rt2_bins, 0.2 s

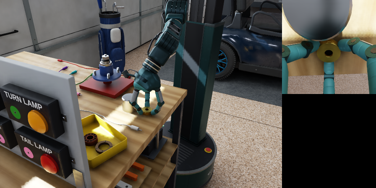R 524 194 855, 0 0 -100, -95 31 0, 34, tips 0 -26 152, 21 12 152, -22 13 151. Base. Camera 1040 665 1308, -63 -61 -49, -70 72 0

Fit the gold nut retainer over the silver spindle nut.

0 128 128 131 128 128 128 224 128 132 126 123 125 125 132 126 125 128 128 128
